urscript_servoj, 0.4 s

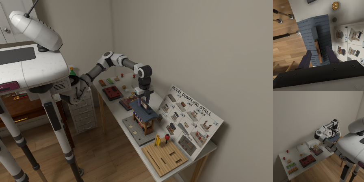R joints -25 111 79 107 67 94 7, 620 -246 229, 0 0 -100, 100 -4 0, 50. Torso joints 600. Base. Camera 156 -895 862, 44 70 -56, 85 -53 1
servoj([-0.4322, 1.9312, 1.3738, 1.8713, 1.1692, 1.6417, 0.1192])
rq_move(140)
set_torso([0.600])
set_base([0.000, 0.000, 0.0000])

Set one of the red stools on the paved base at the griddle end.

servoj([-0.5099, 1.9626, 1.3158, 1.8414, 1.1322, 1.7189, 0.2002])
